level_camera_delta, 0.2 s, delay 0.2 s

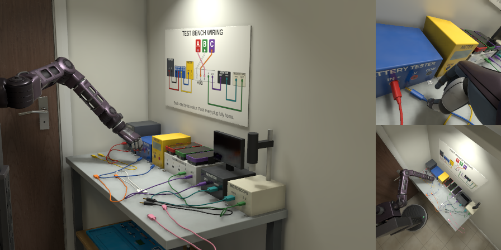R -227 468 1842, 12 95 29, 93 0 -38, 12, tips 12 22 104, 13 56 105, 5 37 62, -8 34 56, -18 32 50. Base. Camera 523, 0 19 98, 100 0 0

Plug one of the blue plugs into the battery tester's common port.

R507520515500503500491t501508498i501493498m500500498r500500498l500501499 B500500500
